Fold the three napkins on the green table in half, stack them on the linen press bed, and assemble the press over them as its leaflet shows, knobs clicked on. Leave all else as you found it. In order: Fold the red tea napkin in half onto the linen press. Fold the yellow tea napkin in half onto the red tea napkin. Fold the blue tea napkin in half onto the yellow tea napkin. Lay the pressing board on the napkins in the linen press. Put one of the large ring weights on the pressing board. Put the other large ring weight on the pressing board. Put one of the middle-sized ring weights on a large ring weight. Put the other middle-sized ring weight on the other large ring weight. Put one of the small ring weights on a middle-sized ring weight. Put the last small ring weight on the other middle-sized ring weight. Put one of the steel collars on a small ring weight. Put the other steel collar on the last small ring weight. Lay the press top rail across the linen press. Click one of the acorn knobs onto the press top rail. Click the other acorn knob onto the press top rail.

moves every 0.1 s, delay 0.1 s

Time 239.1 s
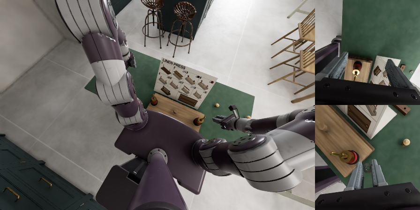C569 R597668293478589541587499549023e593553260 L458641361500600500545500590092e468534313

R477469499500493501500
R472475500500493501500
R467486502500492501500
R465496503501492501500e486494504
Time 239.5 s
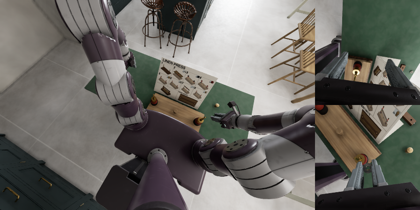C569 R588656293474589538582499557023e583542257 L458641361500600500545500590092e468534313

R473505502501494501500e495500507
R484508501e501505508
R493506500
hold
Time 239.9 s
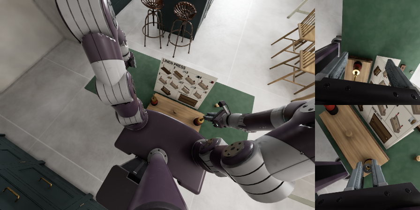C569 R578659294471588537578500562023e579542259 L458641361500600500545500590092e468534313

R500500499
hold
hold
R500501500
R500503500
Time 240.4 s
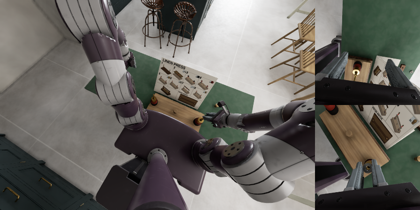C569 R578659294471588537578500562023e579542259 L458641361500600500545500590092e468534313

R500504500
R500503500
R500503499
R500504499
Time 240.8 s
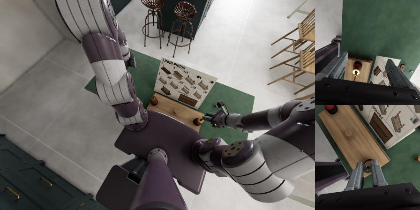C569 R578661294471588537578500562023e580544260 L458641361500600500545500590092e468534313

R500504499
R500504499
R500503500
R500503500
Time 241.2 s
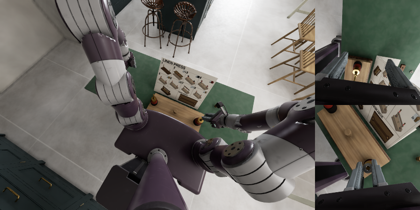C569 R578663294471588537578500562023e581545261 L458641361500600500545500590092e468534313

R500504499
R500504499
R500504499
R500504499
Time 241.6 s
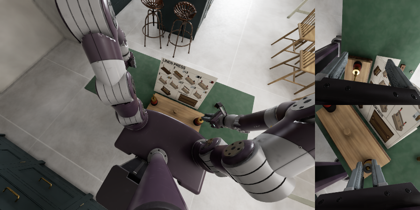C569 R578665294471588537578500562023e582547262 L458641361500600500545500590092e468534313

R500503499
R500503499
R500504499
R500504499
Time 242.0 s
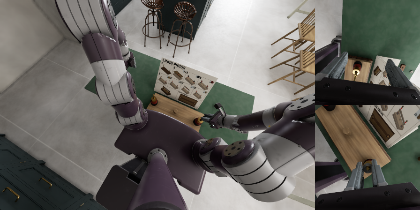C569 R578666294471588537578500562023e583548262 L458641361500600500545500590092e468534313

R500504499
R500504499
R500504499
R500503499
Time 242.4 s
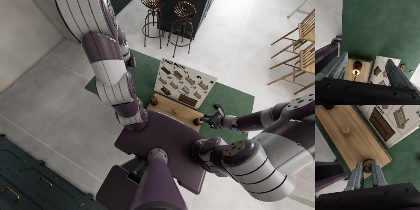C569 R578668294471588537578500562023e583550263 L458641361500600500545500590092e468534313

R500503499
R500504499
R500504499
R500504499
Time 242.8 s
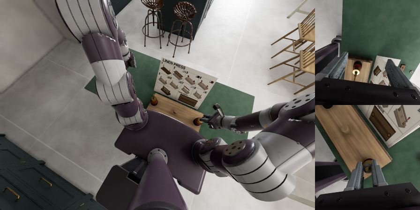C569 R578670294471588537578499562023e584552263 L458641361500600500545500590092e468534313

R500503499
R500499499
hold
hold
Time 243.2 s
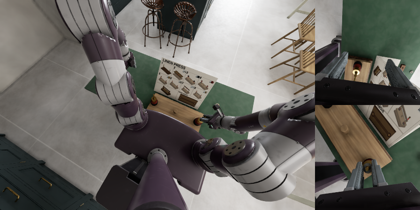C569 R578671294471588537578499562023e585552264 L458641361500600500545500590092e468534313

hold
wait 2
R500500499500500500525
hold
hold
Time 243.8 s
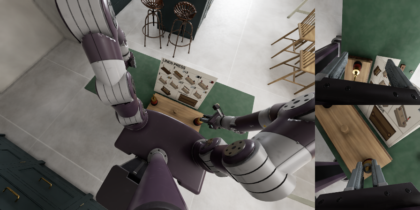C569 R578671294471588537578499562035e584552264 L458641361500600500545500590092e468534313

R500499500
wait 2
R500499499 L500499499500499500500
R501495497 L502500500500496499500
R503490495 L505500500500492499500
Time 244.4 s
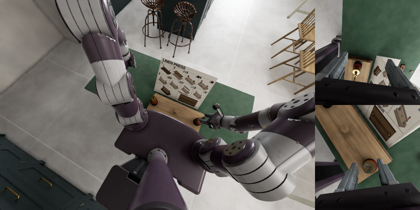C569 R578671294471588537578500562048e584552264 L458641361500600500544500590092e468534313

R505486493 L508501500499486498500
R506483493 L510501501499483498497
R506480495 L511501502499481497500
R505480499499500500500 L511501502499481497500
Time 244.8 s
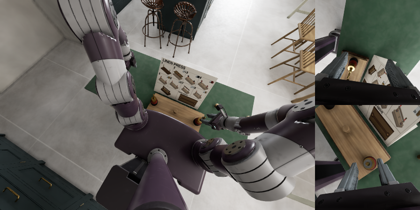C569 R579665292471588537578499562048e583547261 L461641362502600499527500596089e468534314

R503484503497498499500 L510501502498481497500
R502489507496496497500 L510501502498481497496
R501493510495495495500 L511502502499481497500
R500494512495495495503 L511502501499481497500
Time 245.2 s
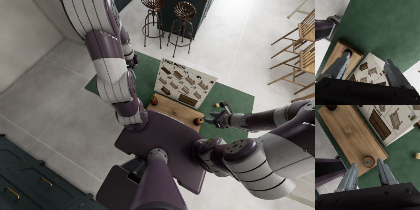C569 R581658293472590534577500564048e581541260 L465642363506600498500502600085e469535316

R500494514495495495500 L511501501499481498500
R499495515495495495500 L511500501499481497496
R499496517495495495500 L511501501498481497500
R499497517496495495500 L510501502498481497500
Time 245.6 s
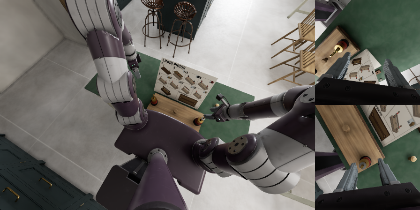C569 R581656299477594524572500570051e577538265 L470643364510599499472504596081e470535316

R499497517496495495500 L510501502497482498500
R498497518496495496500 L511501501497482497496
R498498519496495496503 L511501501496482497500
R498500519497495496500 L511501501496481497500
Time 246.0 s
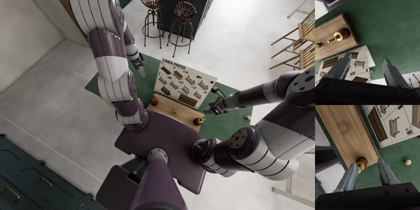C569 R580655306482597516566500575051e575537271 L474644364514599498448509585077e470536318

R498501520498495496500 L511501501496481498500
R498501520498495496500 L511501500497482498496
R497501520498494496500 L511500500497481497500
R497502519498494496500 L511501500496481497500
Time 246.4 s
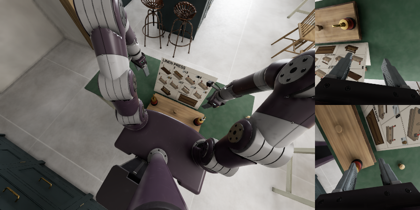C569 R579656315487599510561500580054e574539278 L479645365518598497427515567073e471537320

R497502519498495496500 L511501501496482497500
R498502520498495496500 L511501501496482497496
R498502520498495496500 L511500501497481498500
R498502520497495496500 L511500500496481498500
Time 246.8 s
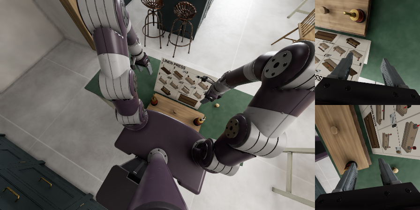C569 R578657323492600505554500584054e571542285 L483645366522597497413521544069e472538321

R498502520498495496500 L511500500495482498500
R498502519498495496500 L511501500495482497497
R498501515498495497500 L511501500495482497500
R498501510499497497500 L510500499494483498500
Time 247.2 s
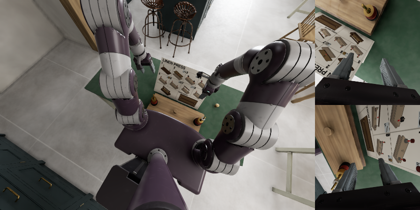C569 R577658332498600501548500588054e569546291 L488646367525597497405526517066e473538322

R499500505 L507499499496489499500
hold
hold
hold
